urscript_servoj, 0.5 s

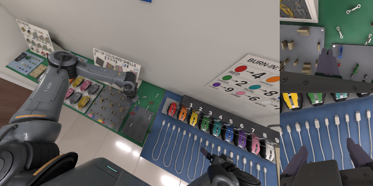R joints -16 -8 28 138 38 -106 -64, 296 -403 147, 34 0 -94, 0 -100 0, 94. L joints 83 37 -111 106 -67 -13 -30, 415 184 79, 0 0 -100, -13 -99 0, 1. Torso joints 504. Base. Head 25 66. Camera 214 25 794, 37 17 -91, 42 -91 0
servoj([-0.2786, -0.1461, 0.4839, 2.4162, 0.6651, -1.8537, -1.1253]) # right
rq_move(0) # right
servoj([1.4474, 0.6474, -1.9444, 1.8511, -1.1624, -0.2196, -0.5266]) # left
rq_move(251) # left
set_torso([0.504])
set_base([0.000, 0.000, 0.0000])
set_head([0.4356, 1.1504])

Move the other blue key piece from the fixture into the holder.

servoj([-0.2781, -0.1451, 0.4844, 2.4167, 0.6651, -1.8554, -1.1249]) # right
servoj([1.3558, 0.5565, -1.8333, 1.8463, -1.2542, -0.2773, 0.4889]) # left
rq_move(254) # left
set_base([0.000, 0.000, 0.0001])
set_head([0.4336, 1.1506])
